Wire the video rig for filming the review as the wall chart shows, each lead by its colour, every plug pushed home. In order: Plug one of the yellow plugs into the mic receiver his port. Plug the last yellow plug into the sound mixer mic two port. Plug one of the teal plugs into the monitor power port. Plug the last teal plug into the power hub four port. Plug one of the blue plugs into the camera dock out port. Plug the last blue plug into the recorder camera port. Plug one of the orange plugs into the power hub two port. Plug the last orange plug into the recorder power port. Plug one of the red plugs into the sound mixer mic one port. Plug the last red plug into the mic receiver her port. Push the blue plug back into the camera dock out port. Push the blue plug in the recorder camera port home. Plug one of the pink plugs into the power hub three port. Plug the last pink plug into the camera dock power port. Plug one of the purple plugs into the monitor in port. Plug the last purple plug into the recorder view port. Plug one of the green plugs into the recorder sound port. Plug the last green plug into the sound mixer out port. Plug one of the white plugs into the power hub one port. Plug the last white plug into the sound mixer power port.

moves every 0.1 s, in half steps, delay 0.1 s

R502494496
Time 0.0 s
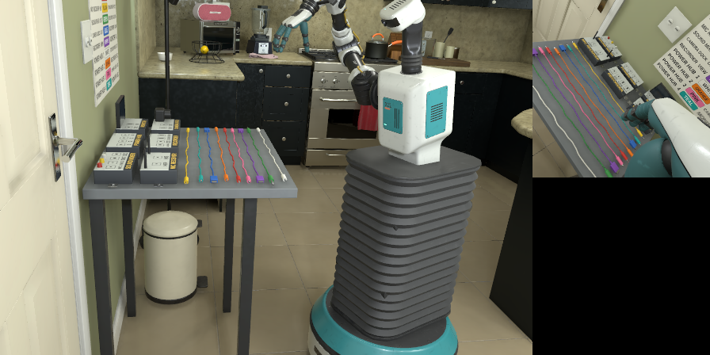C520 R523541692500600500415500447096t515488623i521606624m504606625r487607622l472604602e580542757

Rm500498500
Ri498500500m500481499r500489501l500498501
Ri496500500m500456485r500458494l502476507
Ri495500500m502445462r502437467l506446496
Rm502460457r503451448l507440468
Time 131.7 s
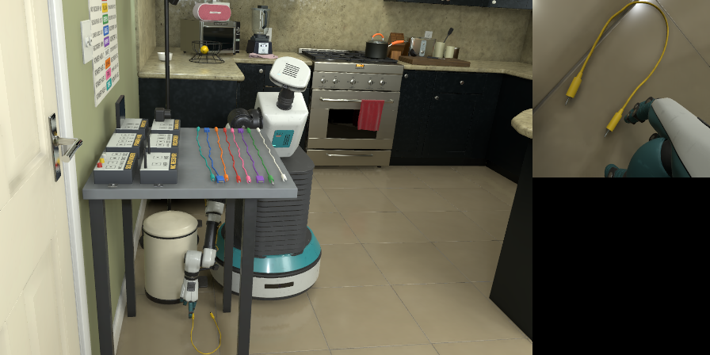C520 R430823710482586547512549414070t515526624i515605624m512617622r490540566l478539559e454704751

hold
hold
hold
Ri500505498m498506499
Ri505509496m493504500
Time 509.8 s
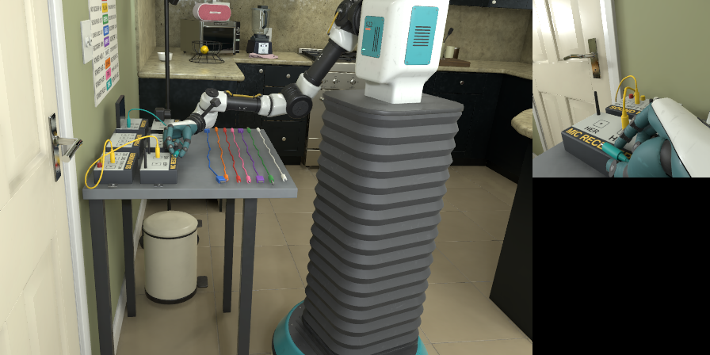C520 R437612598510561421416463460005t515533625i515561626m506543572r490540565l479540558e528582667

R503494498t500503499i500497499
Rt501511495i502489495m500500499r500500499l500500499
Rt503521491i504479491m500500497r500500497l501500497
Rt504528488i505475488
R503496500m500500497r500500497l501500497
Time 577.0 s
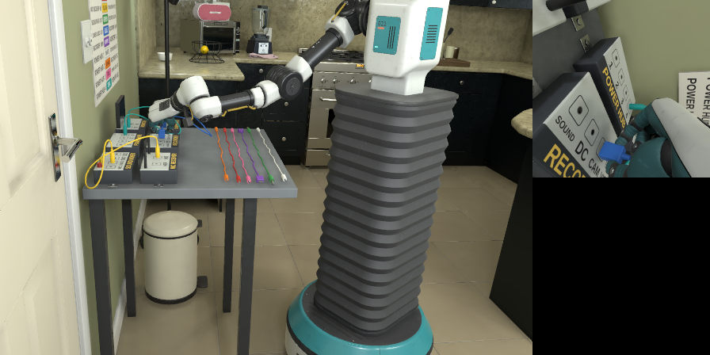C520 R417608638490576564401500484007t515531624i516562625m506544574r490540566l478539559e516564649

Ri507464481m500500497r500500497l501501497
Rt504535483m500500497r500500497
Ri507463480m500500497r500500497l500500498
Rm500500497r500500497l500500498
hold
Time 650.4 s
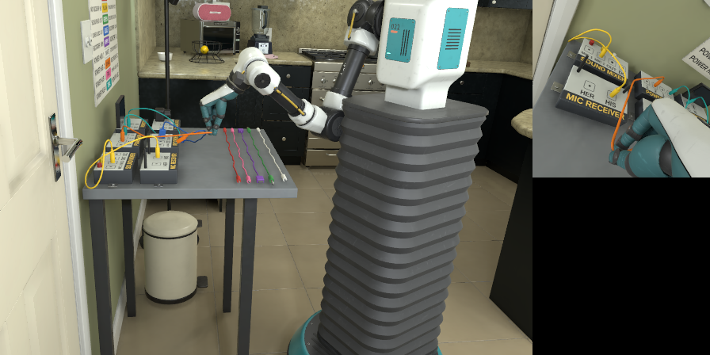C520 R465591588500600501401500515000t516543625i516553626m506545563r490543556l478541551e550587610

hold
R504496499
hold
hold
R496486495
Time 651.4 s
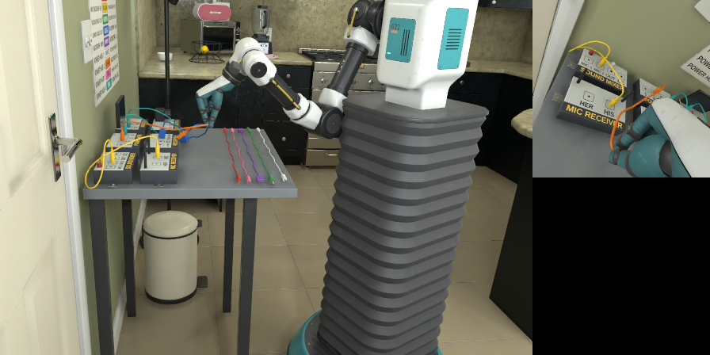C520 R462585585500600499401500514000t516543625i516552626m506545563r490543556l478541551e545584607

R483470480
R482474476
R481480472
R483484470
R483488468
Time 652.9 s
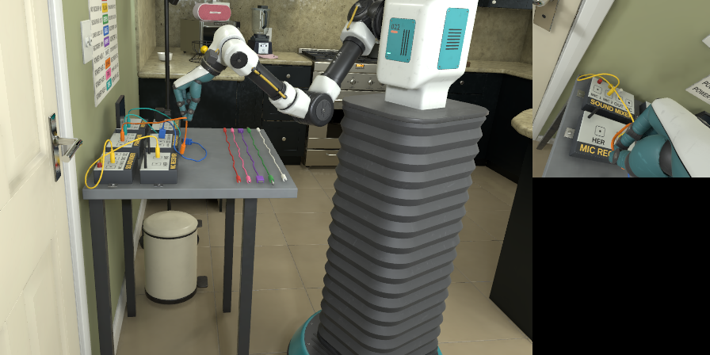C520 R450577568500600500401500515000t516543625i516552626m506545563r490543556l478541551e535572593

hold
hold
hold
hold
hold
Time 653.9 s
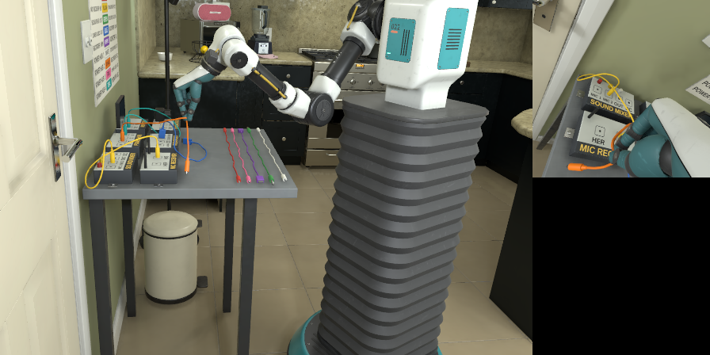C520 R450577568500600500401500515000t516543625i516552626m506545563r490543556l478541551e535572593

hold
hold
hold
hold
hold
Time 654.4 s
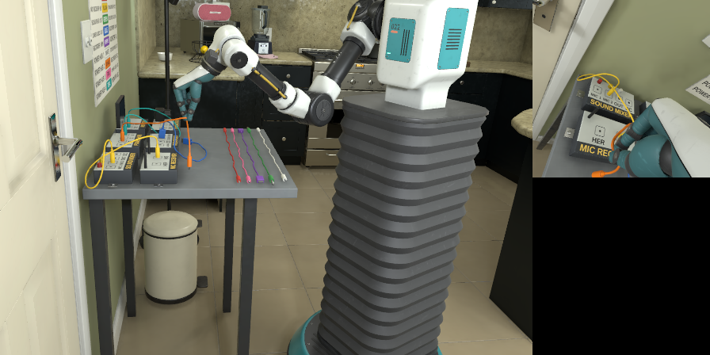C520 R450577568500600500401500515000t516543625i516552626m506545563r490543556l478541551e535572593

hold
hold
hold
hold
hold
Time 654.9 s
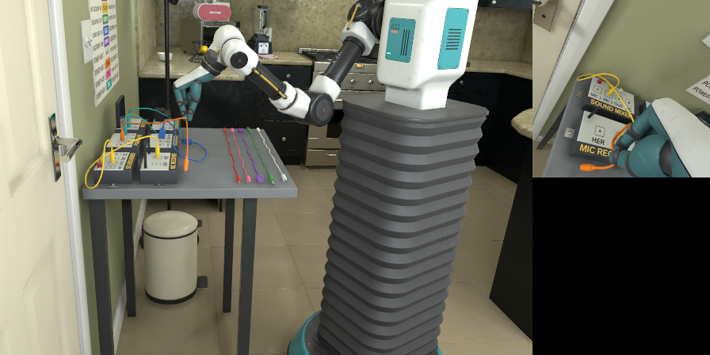C520 R450577568500600500401500515000t516543625i516552626m506545563r490543556l478541551e535572593

hold
hold
hold
hold
hold
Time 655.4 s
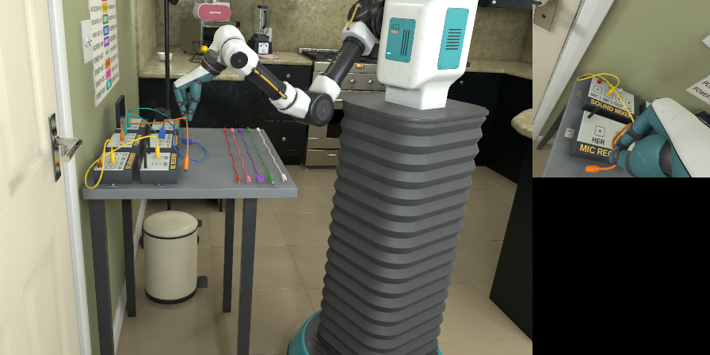C520 R450577568500600500401500515000t516543625i516552626m506545563r490543556l478541551e535572593

hold
hold
hold
hold
hold
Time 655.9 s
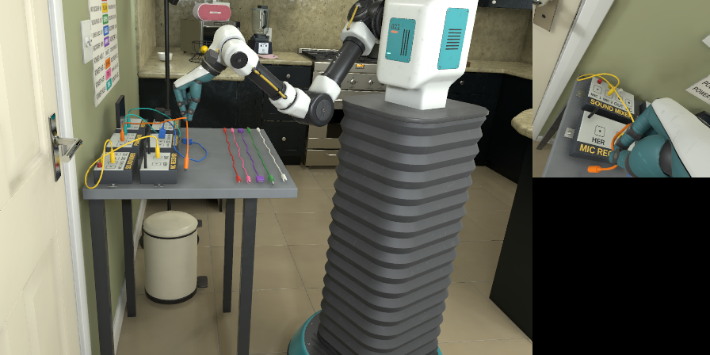C520 R450577568500600500401500515000t516543625i516552626m506545563r490543556l478541551e535572593

hold
R504498502500504500500
R504498505500508500500
R505500506500512500500
R505500506500512500500
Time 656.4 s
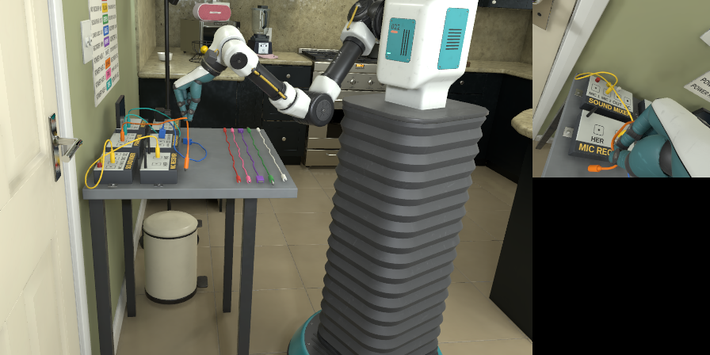C520 R450577569500600500402500518000t516543625i516552626m506545563r490543556l478541551e535572593

R506500505500512500500
R506500508500512500500
R506500508500512500500
R506500508500512500500
R506500505500512500500
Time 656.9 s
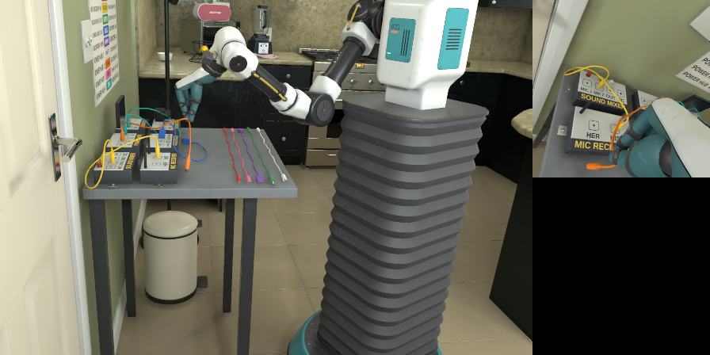C520 R450578571500600500404500528000t516543625i516552626m506545563r490543556l478541551e535572593

R506500505501512502500
R505500506501512502500
R505500506500512500500
R506498508500512500500
R506498508500512500500
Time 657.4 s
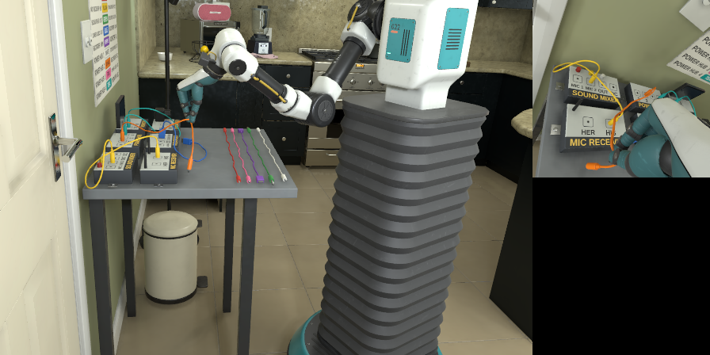C520 R451579573500600500408500538000t516543625i516552626m506545563r490543556l478541551e536573592

R505500506500512500500
R505500506500512500500
R505500506500512500500
R508500507500512500500
R506500505500512500500
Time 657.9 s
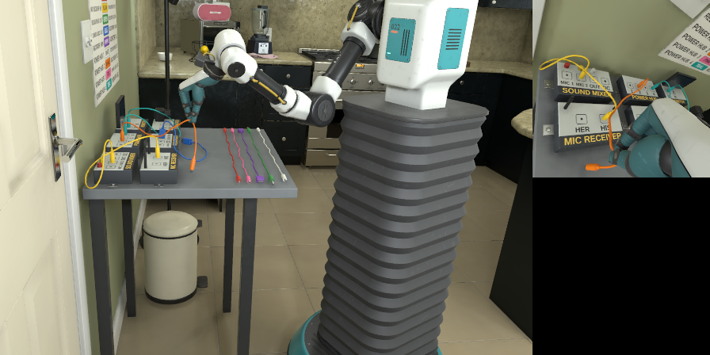C520 R452580574500600500412500548000t516543625i516552626m506545563r490543556l478541551e536572592

R505500506500512500500
R505498506500512500500
R506498508500512500500
R505500506500512500500
R505500506500512500500
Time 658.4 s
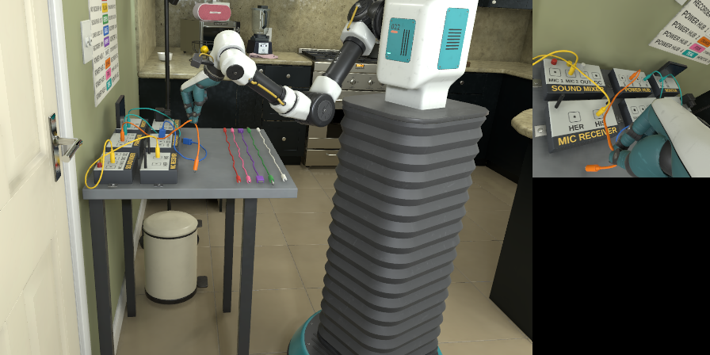C520 R452581576500600499417500556000t516543625i516552626m506545563r490543556l478541551e536572592

R506500508502512499500
R506498508501512502500
R505500506501512502500
R506500505500512500500
R506500505500512500500
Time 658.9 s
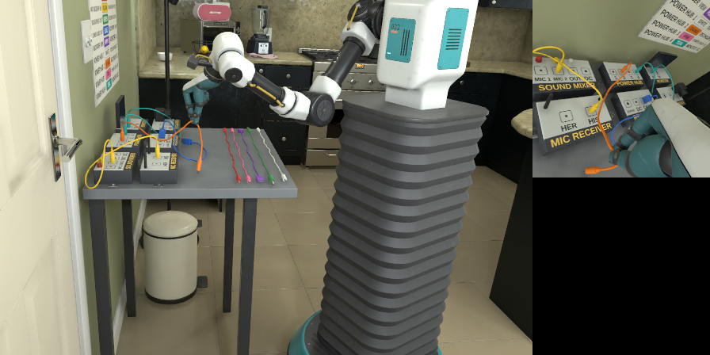C520 R453582578499600500424500565000t516543625i516552626m506545563r490543556l478541551e535572592

R506498508500514500500
R506500508500514500500
R505500506500512500500
R503504510500510500500
R502506513500510500500
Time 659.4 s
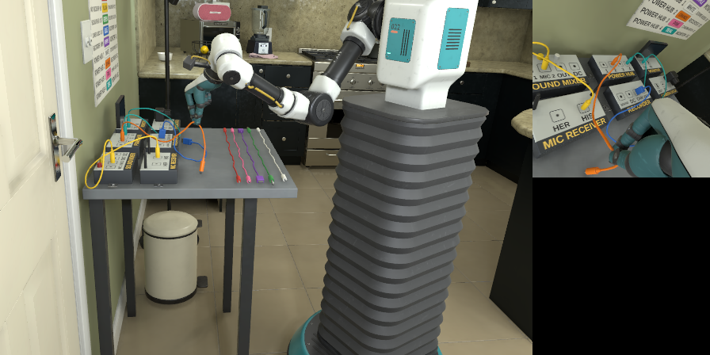C520 R454583580500600500431500573000t516543625i516552626m506545563r490543556l478541551e535572593

R502510519500508500500
R502514519500506500500
R500514520500504500500
R500514520500504500500
R498512521500504500500
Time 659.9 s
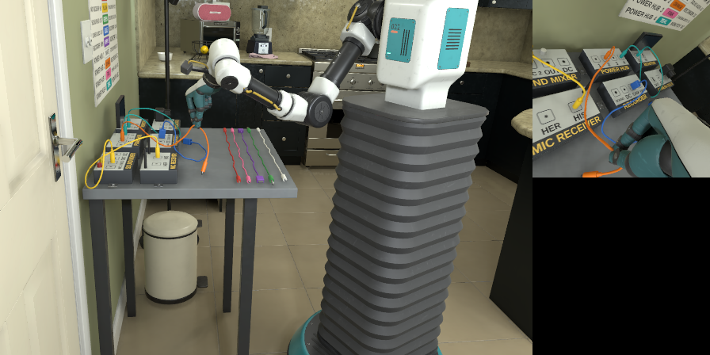C520 R453586585500600500435500576000t516543625i516552626m506545563r490543556l478541551e534574596

R500514520500504500500
R500514520500504500500
R500514520500504500500
R498514521501506502500
R500514520
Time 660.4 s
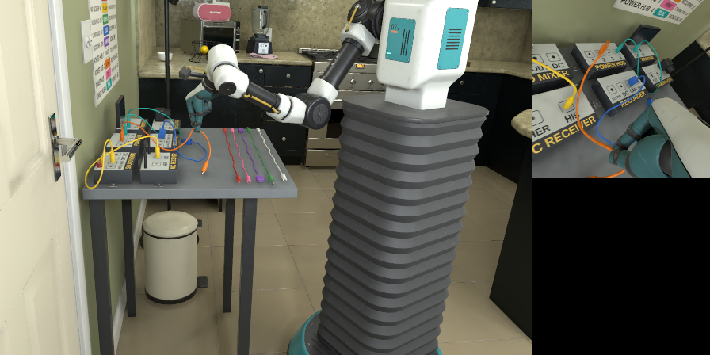C520 R453591590500600499438500579000t516543625i516552626m506545563r490543556l478541551e534576600

R500514520500504500500
R500514520500504500500
R497514520500506500500
R499514518
R500514520500504500500
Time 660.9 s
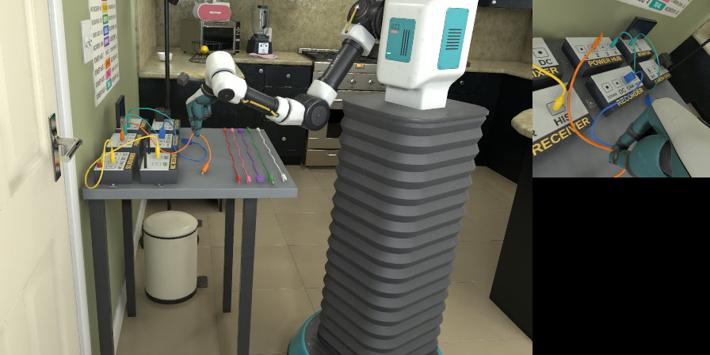C520 R451595595500600500442500581000t516543625i516552626m506545563r490543556l478541551e534578604

R500514520500504500500
R500514520500504500500
R498514521500504500500
R500514520500504500500
R500514520500506500500
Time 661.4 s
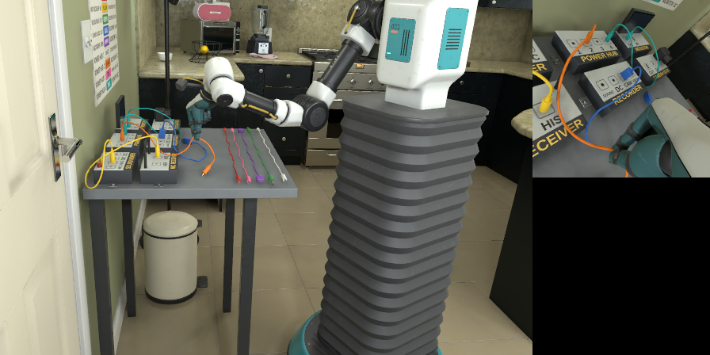C520 R451599600500600500444500583000t516543625i516552626m506545563r490543556l478541551e534579609

R500514520
R499512518501504502500
R500506513
hold
hold
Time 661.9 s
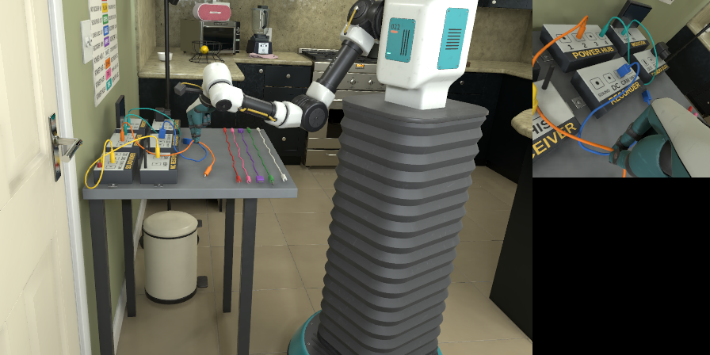C520 R450603604500600500447500585000t516543625i516552626m506545563r490543556l478541551e534580613

hold
hold
hold
R507506502
R511514504
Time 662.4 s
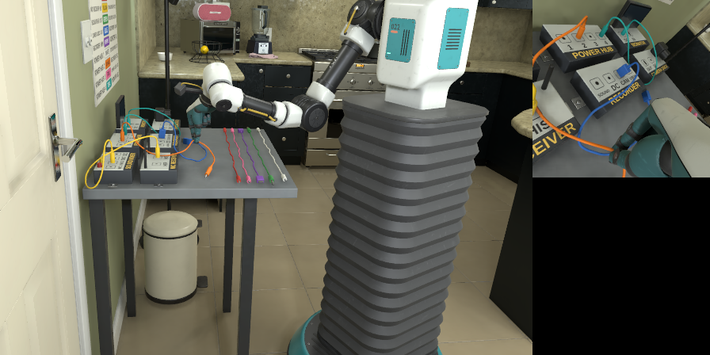C520 R450603604500600500447500585000t516543625i516552626m506545563r490543556l478541551e534580613

R513520508
R512518506
R513518508499502498500i506469484
R513518508
R513518508
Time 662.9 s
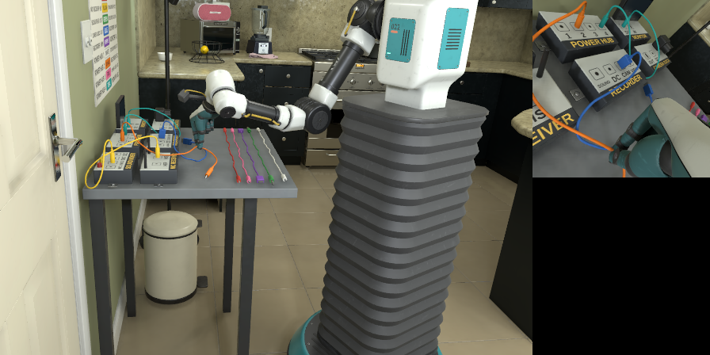C520 R453608606500600500448500585000t516543625i517552626m506545563r490543556l478541551e537582615

R512518506
R512518506
R512516506
R508510504
R506502501
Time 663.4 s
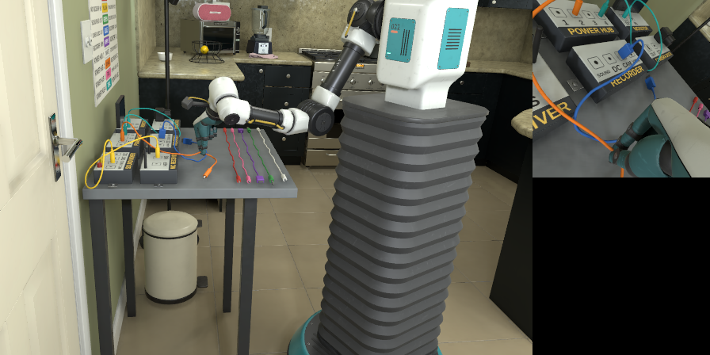C520 R455613608500600500448501585000t516543625i517552626m506545563r490543556l478541551e540584617

hold
hold
Rt503528487i506471485
Rt501514493i503484492m500499504r500499502l500499501
Rt500495498i500503498m500498508r500498506l501498506
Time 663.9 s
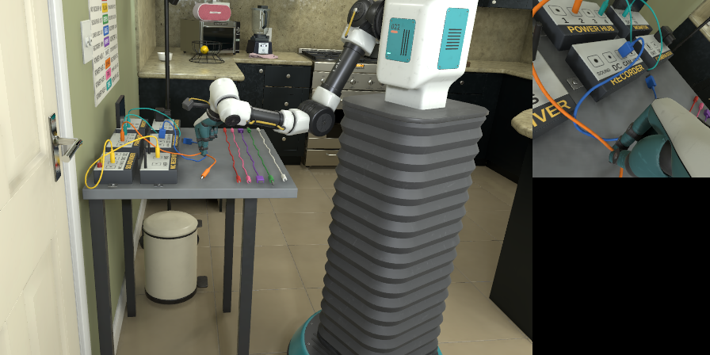C520 R455614608500600500448501585000t516543625i516553626m506545563r490543556l478541551e540585618

Rt499486500i498515501m500500507r500498509l501498507
Rt499485500i498515500m500500503
Rt500487500i499511500m500500502r500499504l500500503
Rt500496500i500502500m500500502
Rl500500501
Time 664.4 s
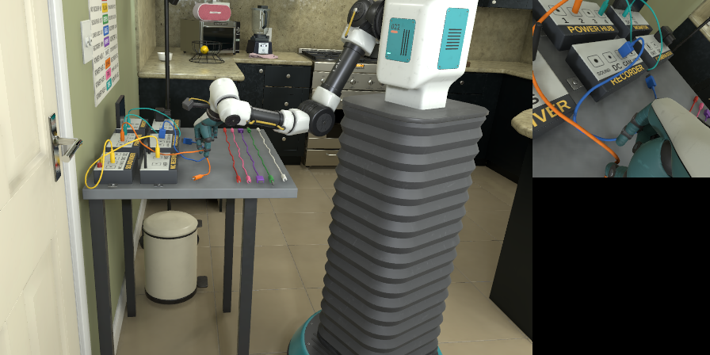C520 R455614608500600500448501585014t515527624i515567625m507544571r490540566l479539559e540585618

Rt500502500i500498500m500500502
hold
Rm500500502
hold
R503494500
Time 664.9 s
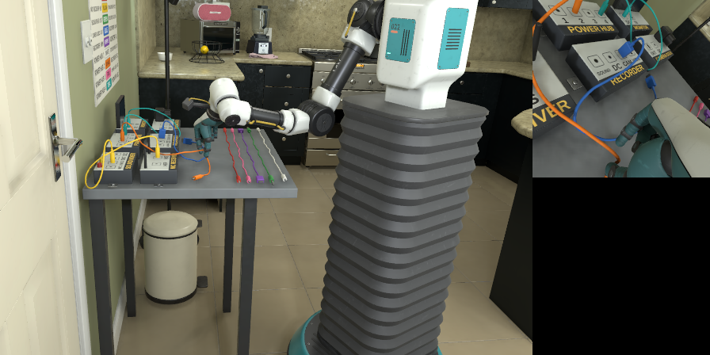C520 R455614608500600500448501585011t515528624i515565625m507544574r490540566l479539559e540585618

R503486500
R501476502501500502500
R500466500
R498460501
R493450500
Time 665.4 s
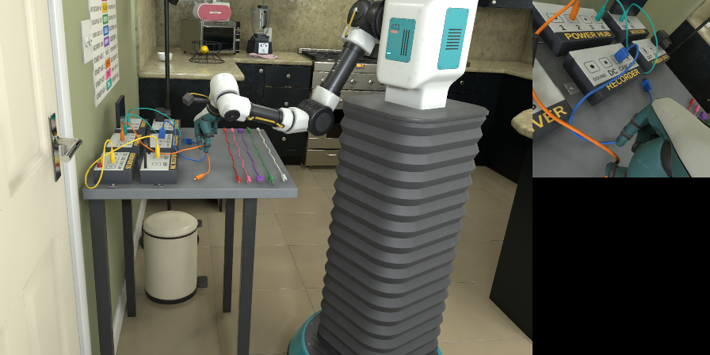C520 R455609608500600500448500585011t515528624i515565625m507544574r490540566l479539559e539584617

R488444501
R487446500
R492458499
R497476500
hold
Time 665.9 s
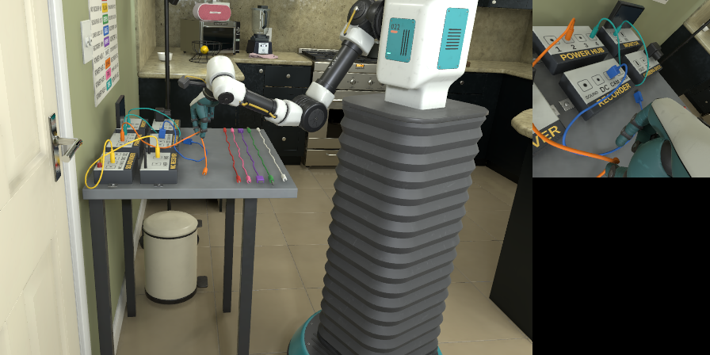C520 R452598608500600500448500585011t515528624i515565625m507544574r490540566l479539559e534581616

R503496500
hold
hold
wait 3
Rt500497500i500503500
Rt500489500i500512500
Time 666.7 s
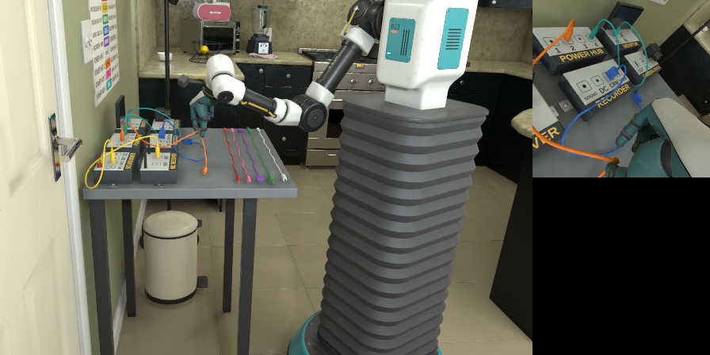C520 R452598608500600500448500585011t515528624i515565625m507544574r490540566l479539559e533581616

Rt500489500
hold
hold
hold
hold
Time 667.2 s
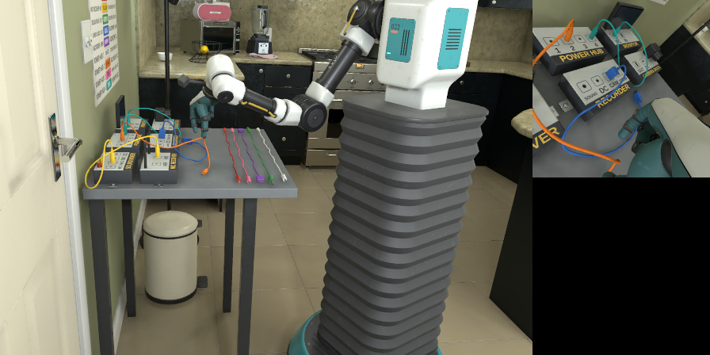C520 R452598608500600500448500585028t515517624i515577625m507544574r490540566l479539559e533581616

hold
hold
R503500498
R505506496
R507512492500498500500
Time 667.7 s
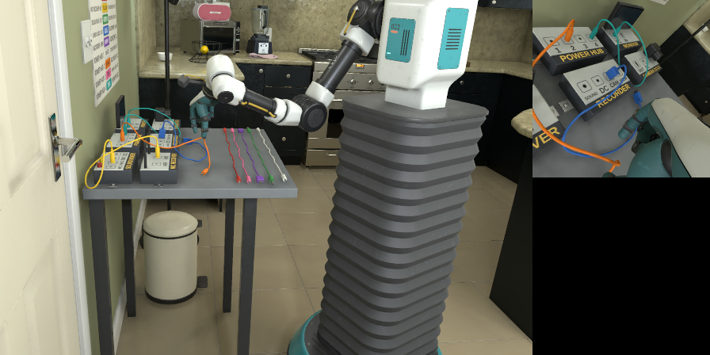C520 R452598608500600500448500585029t515517624i515577625m507544574r490540566l479539559e534581616

R507514492
R507514492
R506514495
R506514495
R506514495
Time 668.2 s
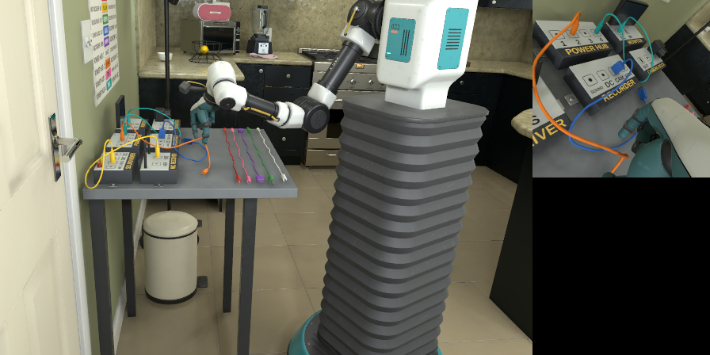C520 R453603606500600500447500585029t515517624i515577625m507544574r490540566l479539559e536582615

R505506494
R505496494
R504482495
R505472496
R505464496
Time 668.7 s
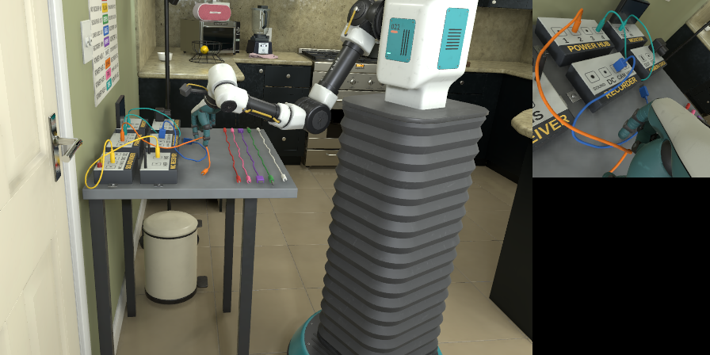C520 R454603605500600500447500585029t515517624i515577625m507544574r490540566l479539559e537582614

R505464496
R505464496
R505464496
R503472498
hold
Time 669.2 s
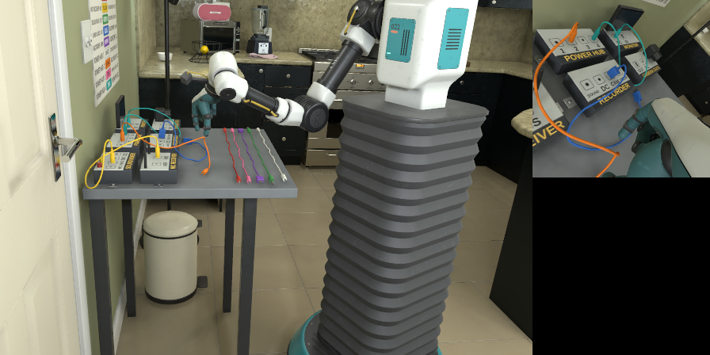C520 R454595605500600500447500585029t515517624i515577625m507544574r490540566l479539559e534581613

hold
hold
R504494499495494504500t500509500i499492500
R508490497489488508500t500512500i499488500
R511488494484482512500t500505500i500494500
R511488492481478514500t501508498i502492498m500500499r500500499l500500499
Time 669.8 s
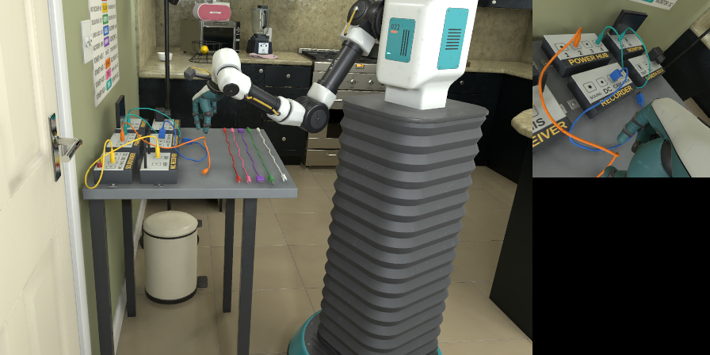C520 R454593604497600495443502582016t515526624i514569626m507544574r490540566l479539559e535581614

R512492489476474515500t500502500i500497500m499500500r500500501l501500500
R513494488475472516500
R513498488475472516500t500498501i500501501r500500501l500500501
R514500485475472516500t501511498i502488497m500500498r500500498l500500499
R514502485475472516500t500499500i500498500m501500500r500500499l500500501
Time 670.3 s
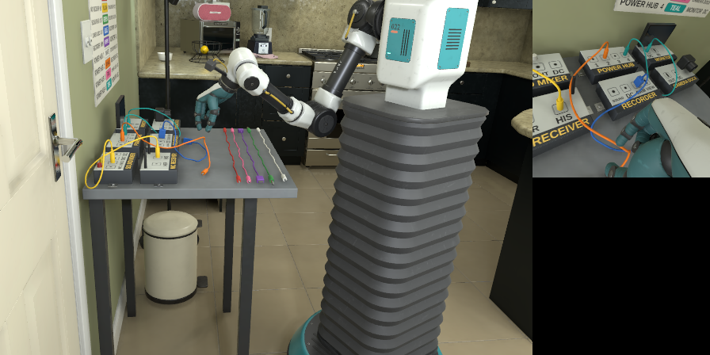C520 R456593601487596474425508566012t515528624i516565626m506544574r490540566l479539560e543587624

R514502485476472518500t500507498i500492498m500500499r500500499l500500499
R512502486476472518500t500496501i499506501m500500501r500500501l500500501
R511502484475472516500
R511508484475472516500t500496501
R512516483475474516500
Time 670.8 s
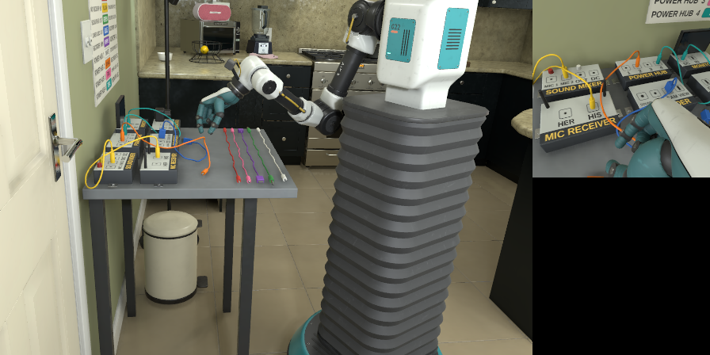C520 R459594596483584449409507542009t515530624i516564625m506544574r490540566l479539560e552589647

R511536484475474516500
R511556484476474515500
R509574488480478513500
R507580492481482512500
R504572495487488510500
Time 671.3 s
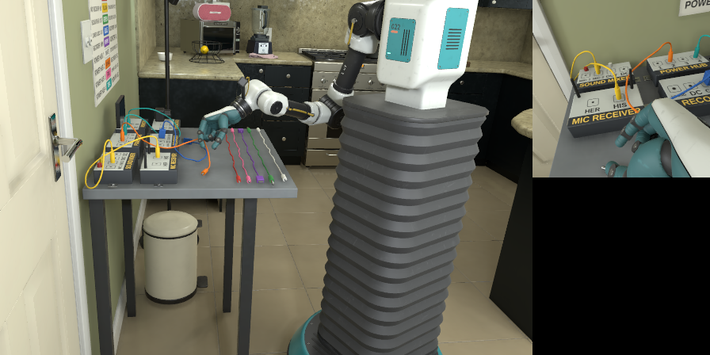C520 R461605592486573433403502523010t515529624i516564625m506544574r490540566l479539560e559587659

R504556495492492506500
R502530496495496504500
R502512499
hold
hold
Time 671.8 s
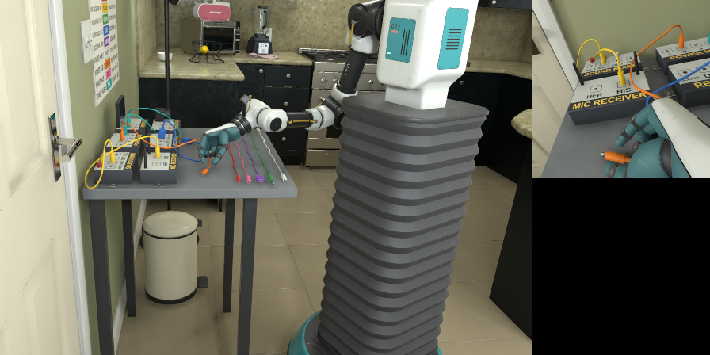C520 R462615591486568428402500518010t515529624i516564625m506544574r490540566l479539560e564587660

hold
R500498497
hold
R499498496
R499500496
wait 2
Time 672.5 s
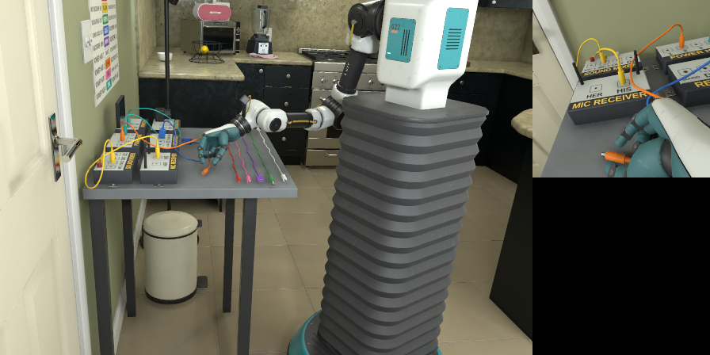C520 R461615591486568428402500518010t515529624i516564625m506544574r490540566l479539560e563588660

hold
R495508494
R490518493502502499500
R488520491
R492516493
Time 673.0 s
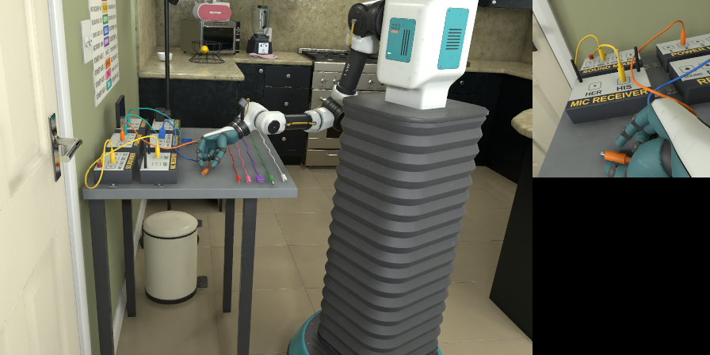C520 R460618590486568428402500519010t515529624i516564625m506544574r490540566l479539560e563588658

R499514496
R502512499
R502508499
R502508499
hold
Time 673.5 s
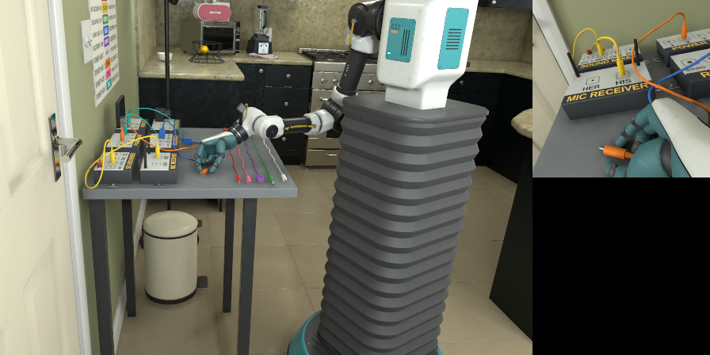C520 R460622590486568428402500519010t515529624i516564625m506544574r490540566l479539560e563589655

hold
Rt499503500i500498500
Rt499504500i500496500
hold
Rt499504500i500496500
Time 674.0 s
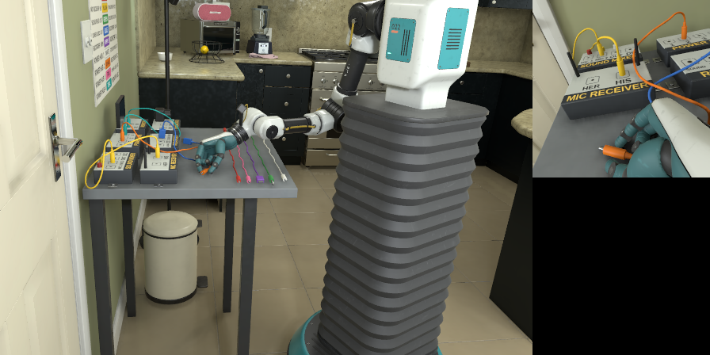C520 R460622590486568428402500519006t516532624i516562625m506544574r490540566l479539560e563589655

R502502499i500496500
Rt498504500i500496500
Rt499504500i501495500
Rt499501500i500498500
Rt499507498i501492498m500500499r500500499l500500499
